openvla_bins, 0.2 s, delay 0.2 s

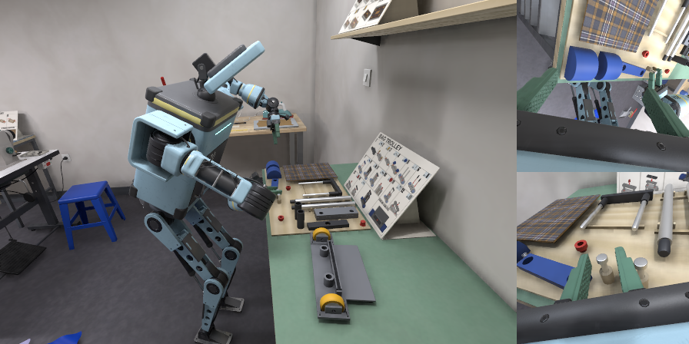R 85 85 1214, 89 -1 46, 44 34 -83, 32. L 105 -189 1513, 11 97 -20, 5 -21 -98, 110. Base. Camera 1403, -7 -91 -40

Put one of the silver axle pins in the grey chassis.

128 128 128 128 128 128 0 128 128 128 128 128 128 255 128 128 128
